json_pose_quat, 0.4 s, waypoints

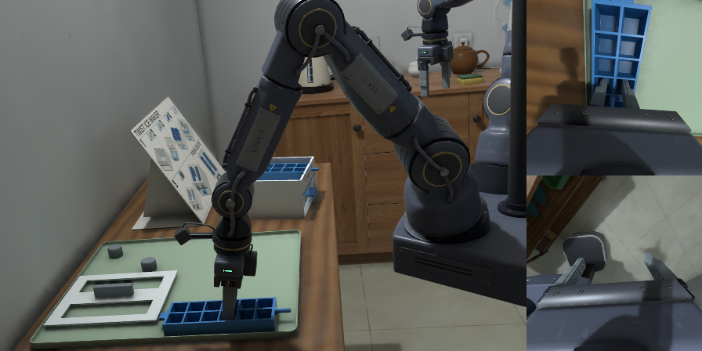R 347 -378 255, 0 0 -100, 0 -100 0, 110. L 304 512 32, 11 9 -99, 61 -79 0, 27. Base. Camera -455 1190 612, 65 -69 -31, -75 -66 -10
{"right": {"position": [0.347, -0.378, 0.255], "rotation": [0.000, -1.000, 0.000, 0.001], "gripper": 0.110}, "left": {"position": [0.304, 0.512, 0.032], "rotation": [0.024, -0.944, -0.322, -0.069], "gripper": 0.027}, "base": [0.000, 0.000, 0.000]}

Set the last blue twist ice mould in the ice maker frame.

{"right": {"rotation": [0.001, -1.000, 0.000, 0.000]}, "left": {"position": [0.305, 0.511, 0.032], "gripper": 0.000}}
